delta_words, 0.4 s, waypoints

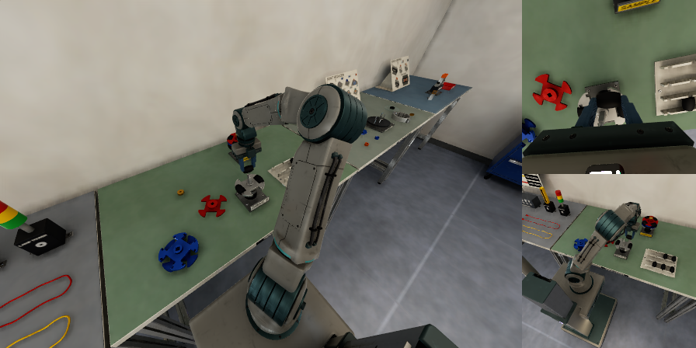R -58 497 578, -1 100 0, 86 0 51, 43. Base. Camera 633, 0 69 73, 100 0 0

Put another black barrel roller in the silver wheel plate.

R left 20 down 16 near 14 ccw 6 close 13 B500500500
